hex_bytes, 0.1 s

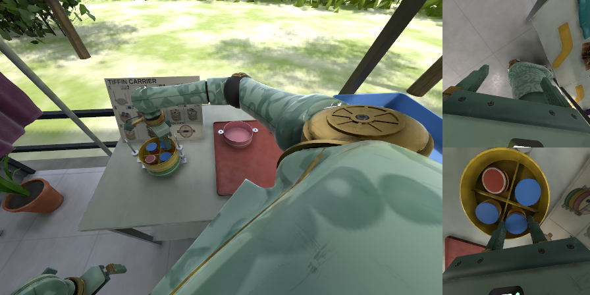R -235 475 401, -1 100 0, -66 0 75, 45. L -357 617 -58, 0 100 0, 65 0 76, 110. Base. Head -50 52. Camera 1386, 0 78 62, 100 0 0

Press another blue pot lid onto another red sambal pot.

8027FF81D800800800ACF800800800800800800000800800800800800
